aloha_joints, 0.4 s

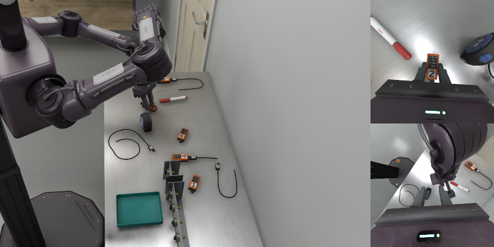R joints 119 23 -109 92 -66 35 -118, 503 -20 264, -5 28 -96, 98 21 1, 34. L joints 72 18 -87 72 -64 -10 -109, 556 -9 21, 12 -29 -95, -93 -37 0, 29. Torso joints 771. Base. Camera -180 -1011 1182, 49 50 -71, 78 -62 10
[1.262, 0.318, -1.523, 1.261, -1.115, -0.169, -1.910, 0.26, 2.085, 0.405, -1.909, 1.598, -1.152, 0.608, -2.067, 0.31, 0.771, 0.000, 0.000, 0.000]

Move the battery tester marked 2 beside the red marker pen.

[1.259, 0.319, -1.525, 1.259, -1.112, -0.169, -1.913, 0.00, 2.085, 0.405, -1.909, 1.598, -1.152, 0.608, -2.067, 0.31, 0.771, 0.000, 0.000, 0.000]
